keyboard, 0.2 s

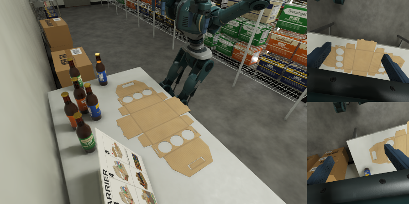R 32 273 1210, 0 100 0, 47 0 -88, 110. L 232 292 948, 0 100 0, 47 0 -88, 110. Base. Camera 1507, 1 65 76, 100 -1 0

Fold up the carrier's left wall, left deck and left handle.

B 7 29 0.1
